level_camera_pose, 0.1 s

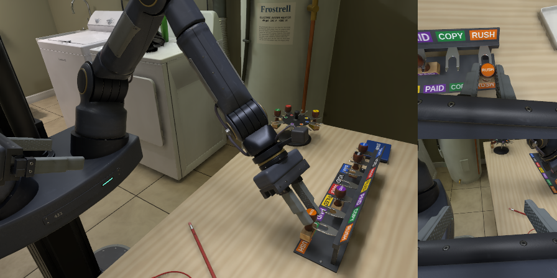R -272 245 409, 59 45 67, 77 -5 -64, 110. L 173 418 414, 50 70 -50, -71 0 -70, 22. Camera 512, -3 49 87, 100 6 0
R432561352559545567577495436110 L543605353550570450429500430022

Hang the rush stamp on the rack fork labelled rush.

L545605352550570450429500430000
